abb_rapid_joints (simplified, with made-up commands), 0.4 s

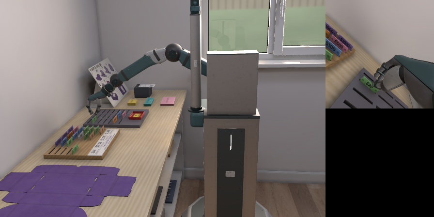R joints -89 53 67 13 0, 58 767 74, 0 17 -99, 2 99 17, 9, tips 15 35 125, 24 59 126, 6 58 126. Torso joints 532. Base. Camera -1768 92 698, 94 14 -31, 13 -99 -4
MoveAbsJ [-89.0,53.4,67.2,12.5,-0.1], v10, fine, tool0;
g_MoveTo 8.5;
Set_thumb [15.1,35.1,124.9];
Set_index [23.7,58.7,125.5];
Set_middle [6.2,58.5,125.8];
Set_torso [532.5];
Set_base [0.0,0.0,0.0];

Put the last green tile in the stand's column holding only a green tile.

MoveAbsJ [-89.0,56.0,67.2,9.9,-0.1], v80, fine, tool0;
Set_thumb [15.2,35.2,124.9];
Set_index [23.6,58.8,125.5];
Set_middle [6.2,58.6,125.8];
